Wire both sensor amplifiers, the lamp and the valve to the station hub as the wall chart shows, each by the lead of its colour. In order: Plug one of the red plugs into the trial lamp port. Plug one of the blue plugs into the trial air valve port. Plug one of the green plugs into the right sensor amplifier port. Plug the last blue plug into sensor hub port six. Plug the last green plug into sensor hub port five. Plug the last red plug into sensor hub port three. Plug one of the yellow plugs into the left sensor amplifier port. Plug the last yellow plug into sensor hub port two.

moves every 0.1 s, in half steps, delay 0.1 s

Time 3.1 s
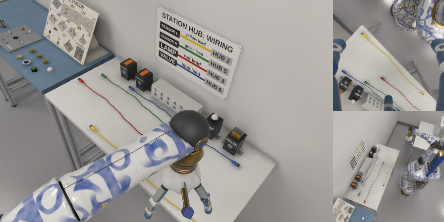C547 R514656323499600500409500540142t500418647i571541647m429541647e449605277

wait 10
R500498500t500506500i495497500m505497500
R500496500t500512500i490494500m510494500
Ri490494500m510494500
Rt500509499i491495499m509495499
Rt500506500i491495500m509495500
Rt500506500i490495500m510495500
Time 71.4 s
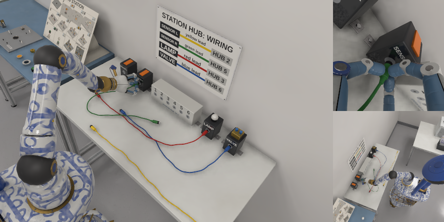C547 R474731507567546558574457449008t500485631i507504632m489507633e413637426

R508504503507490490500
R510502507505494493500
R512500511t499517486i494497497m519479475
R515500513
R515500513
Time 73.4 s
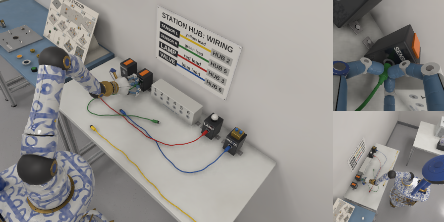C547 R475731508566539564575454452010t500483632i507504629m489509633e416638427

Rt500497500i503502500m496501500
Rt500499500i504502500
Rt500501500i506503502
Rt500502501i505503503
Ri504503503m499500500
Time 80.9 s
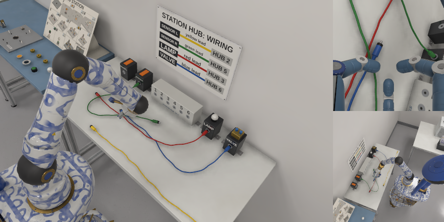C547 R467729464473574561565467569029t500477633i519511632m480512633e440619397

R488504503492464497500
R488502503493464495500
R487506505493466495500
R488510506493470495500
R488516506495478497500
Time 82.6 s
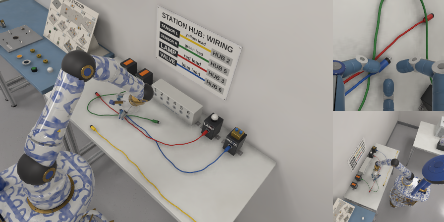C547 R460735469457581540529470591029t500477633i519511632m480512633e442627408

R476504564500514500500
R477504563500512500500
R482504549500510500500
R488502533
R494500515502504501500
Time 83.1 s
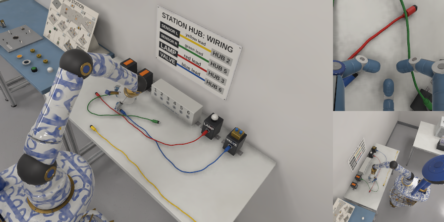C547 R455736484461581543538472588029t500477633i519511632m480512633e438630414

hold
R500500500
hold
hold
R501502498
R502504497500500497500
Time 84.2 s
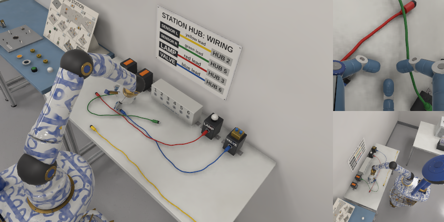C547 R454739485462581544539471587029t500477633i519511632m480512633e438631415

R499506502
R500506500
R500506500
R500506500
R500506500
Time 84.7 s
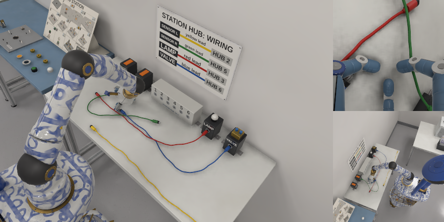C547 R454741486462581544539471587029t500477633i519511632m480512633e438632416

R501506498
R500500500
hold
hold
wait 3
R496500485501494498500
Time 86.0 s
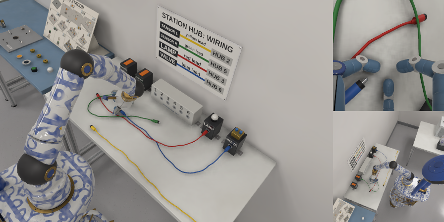C547 R452741478459581541531471590029t500477633i519511632m480512633e439630413

R531500463
R533500467
R526500477
R518500486t500500499
R507500493
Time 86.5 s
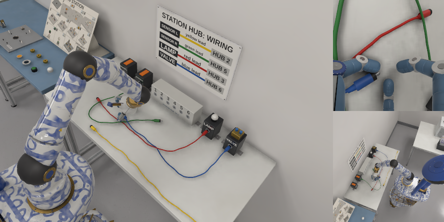C547 R458741470458581540530471591029t500477633i519511632m480512633e442629411

hold
hold
R507500505500504500500
R516500509500508500500
R526500516500516500500
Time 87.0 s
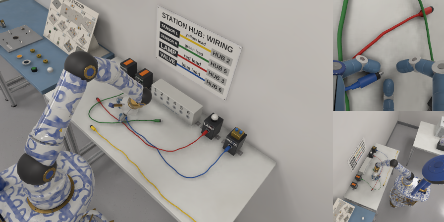C547 R460741469458581540531471591029t500477632i519511632m480512633e443630410

R530500519500520500500t500500501
R532500520500524500500
R532498520502524501500
R528498515503526500500
R523500506501528498500
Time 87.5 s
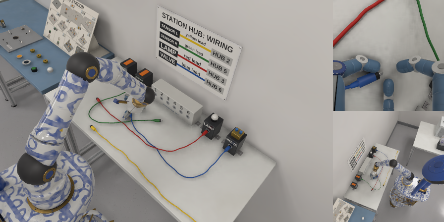C547 R468741474465581547546471584029t500477633i519511632m480512633e444631411

R511500498501524498500
R502500494500518500500
R499500494500512500500
hold
Rt500500499
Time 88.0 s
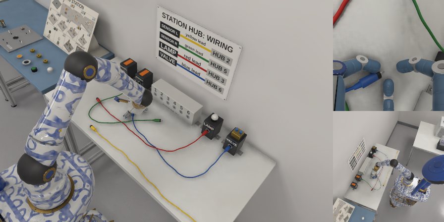C547 R471741474475581553561471574029t500477633i519511632m480512633e442629410

R500500500
hold
R499498492500506500500
R497498483500514500500
R497500476500518500500t500500501
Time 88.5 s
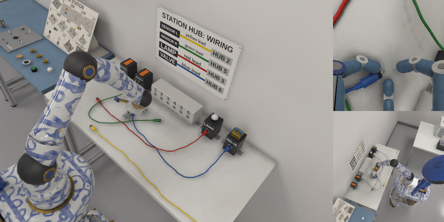C547 R471741474476581553563471572029t500478632i519511632m480512633e442628409

R501500474500520500500
R503500475500520500500
R503500478500518500500
R502500487500512500500
hold
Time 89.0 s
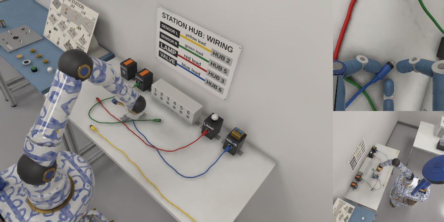C547 R471741468486581557574471560029t500478633i519511632m480512633e440624405

hold
hold
R498500499500494500500
R496502499500490500500t500503500i498499500m502499500
R496504499t500505500i496498500m504497500
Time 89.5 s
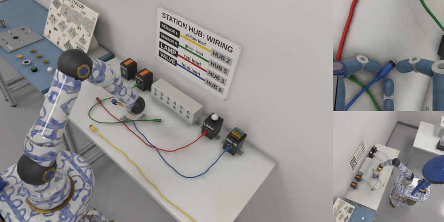C547 R471741467486581557574470561029t500478633i519511632m480512633e440624405

R497506500
Rt500504500i496498500m504497500
R502506501t500504500i496498500m505498500
R502506501i496498500m505498500
Rt500504500i496498500m505498500
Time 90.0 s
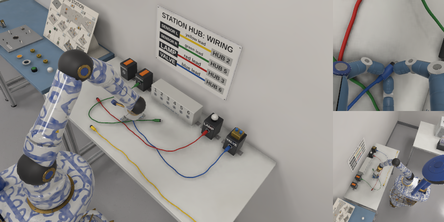C547 R471741467484581556573471562016t500484632i514508632m486508633e441625405

Rt500498500i496497500m499500499
Rt500502498i496498497m504497496
Rt500503498i496497497m505496496
hold
R500498500
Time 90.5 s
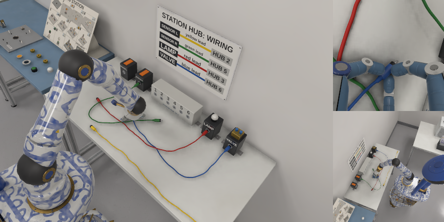C547 R471741467484581557573471562012t500485632i511506631m488508632e441625405

R500490500t500504498m505495497
R500482500t500504497m506495496
R498476499t500506496i498499499m507494495
R500472500i497499499m507493494
R500472500t500507496m508492494
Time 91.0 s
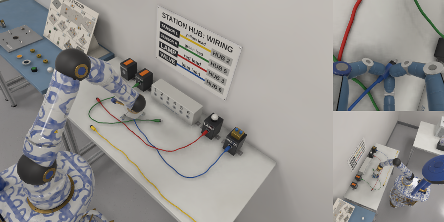C547 R471738467485581557573470562010t500486632i509505630m489508633e439623404

R500480500t500507495i496498499m508492493
Rt500508495m509491492
hold
Rt500509494i496498499m510490491
Rt500510493i496498498m511489489
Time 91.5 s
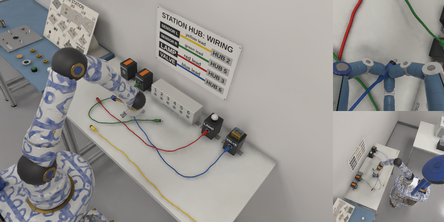C547 R471734467485581557573471562009t500486633i508504629m488508633e438621402

R503494500504500501500
R507488497509502501500t500511492i495498498m512488488
R516480492512510504500m513487487
R528474485517516504500t500512491m513486486
R541472480518524503500
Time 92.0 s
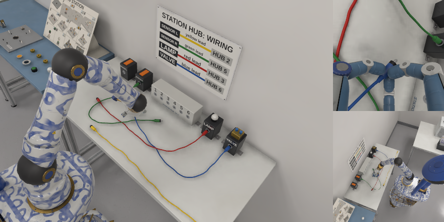C547 R473731466486577563576468557008t500486633i506504628m488508633e439620400

R552474478518530503500t500513489i496498499m515486484
R556474476518534503500
R557478475517536500500t500514489m515485483
R557484475518536498500
R557488475518534498500t500515488i495497499m516484482
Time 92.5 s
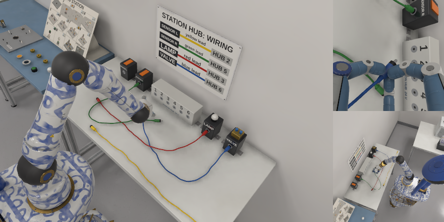C547 R487725461505566575589462527008t500486633i506504628m488508633e441618393

R557494475518534496500i496497500
R555498475518534496500t500517486i494496498m519483479
R555500475516534494500t500517485m519483478
R556502476515536493500i493496498m520482477
R556504476509536494500t500518484m520482476
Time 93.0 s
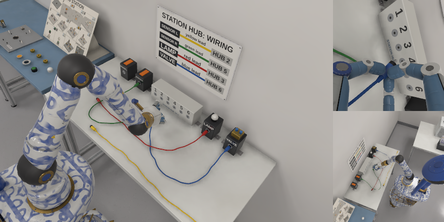C547 R503723454531553579590458493008t500486633i506504628m488508633e445619393

R557508479504536498500t499519483m521482475
R558512477499538502500t499519482m522482473
R560514479494538505500
R558516485491534506500
R553518491492530504500
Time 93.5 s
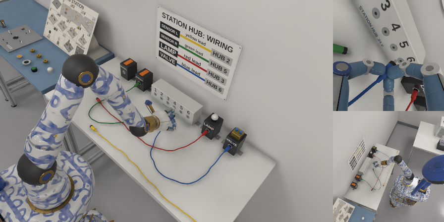C547 R520726448555553565583458464007t500486633i506504629m488507633e446622396

R543518501495522504500t499518483i494496499
R534518507498514503500e505520528
R523514512
R513508512t499519482i495497500m521481473
R505504506t499516485i500499503m518483478
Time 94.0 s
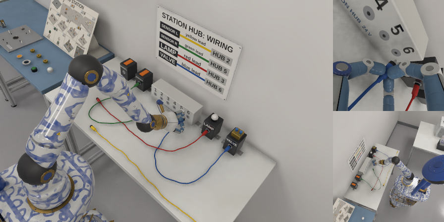C547 R529731448561556555579459454007t500486633i506504629m488507633e448627402

Rt499514487i501500504m516483481
Rt499514486m517483479
Rt499516485
hold
R500500503496498502500
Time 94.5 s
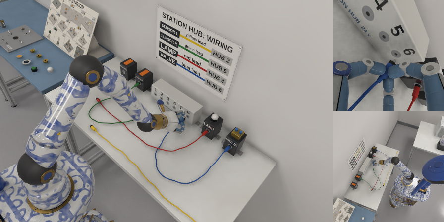C547 R530731449561556555579459454008t500486633i507504630m488507633e448627403

R502500504494496505500i499499501
R507498505491494509500
R508498506489490512500
R508500506489490512500t499517485m518483478
R509498504490492510500t499518483i497498500m520482475
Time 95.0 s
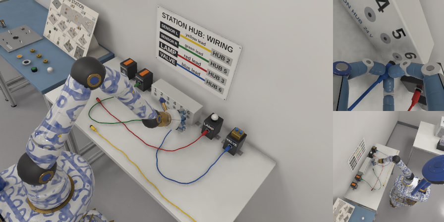C547 R531731450554564554584461461008t500486633i507504630m488507633e450626399

R508498506494494505500i498498501m519482476
R507498507t499516485m518483478
R504500508504498498500t499514487i499499501m517483480
R504500505509498494500m517483479
R503500502513500489500t499516485
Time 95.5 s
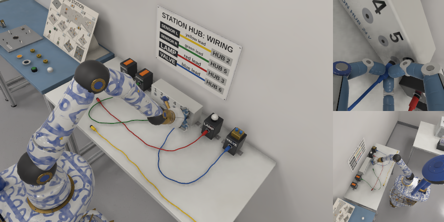C547 R532731452551566555586463465008t500486632i507504630m488507633e454626396

R504500505515500486500
R504500505516500484500t499516486i498498501m518483479
R504500505515500486500t499515487
R504500505512500487500t499517485i496497499m519483477
R504498505510500490500t499518484i494496497m521482475
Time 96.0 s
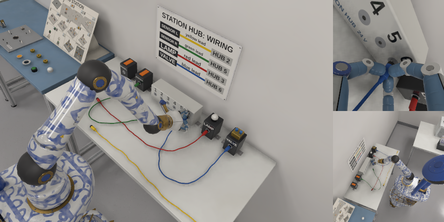C547 R533731452558553562581458460009t500486632i508504632m487507633e454630401

R504498505t499518484i493495496
Rt499518484
Rt499518484
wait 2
R505498506501498498500
R505500506504496498500
R507500507504496498500
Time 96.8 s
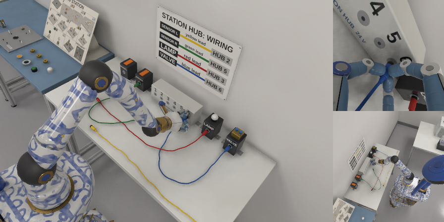C547 R533731453559549564580456459009t500486632i508504632m487507633e455631402

R510500510502496497500e504510508
R511498513
R511498515
Rt499519484i494496497
R509500511
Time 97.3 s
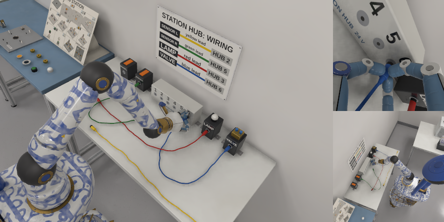C547 R534731453558547566580456461008t500486632i507504631m487506632e456633403

hold
hold
R505500506
R502500504t499519484i495496498
R498500499
R497500498t499515489i496497499m518487483
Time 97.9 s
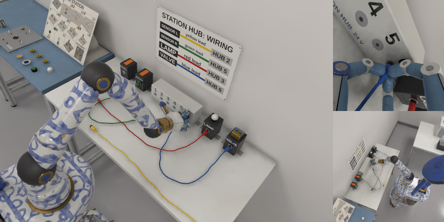C547 R534731454559547566580456460009t500486632i507504631m487506632e456633403

R495500497t500505496i499499499m507494495
Rt500499500i500500499m500499500
Rt500498500i501500500m499500500
Rt500498500i502501500m498500500
Rt500498499i503502500m498500499
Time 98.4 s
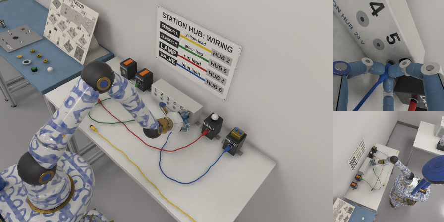C547 R534731453559547566580455460010t500484632i507504631m486507633e456633403

Rt500496499i504502500m496501499
Ri503502500
Rt500499500
Ri504503501m501500500
Rt500501501
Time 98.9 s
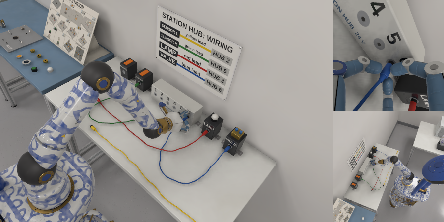C547 R534731453558547566580456460019t500480632i511506631m482509633e456632403

Rt500501501i504502501m502500500
R500498500
R498496499
R498492496
R493482490
